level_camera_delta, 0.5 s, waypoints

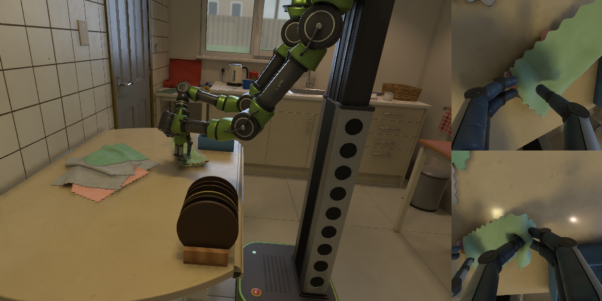R -206 472 1385, 0 100 0, 6 0 100, 0, tips 0 -7 146, 12 10 147, -12 9 147. L -157 514 1214, 12 96 27, 41 -29 86, 29, tips 0 24 145, 12 -23 146, -12 -23 147. Base. Camera 1342, 2 36 93, 100 -6 0

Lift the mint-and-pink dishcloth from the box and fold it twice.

R500500500t500525486i500482491m500479490 L500529489500500500501t500501500i500500500m500500500
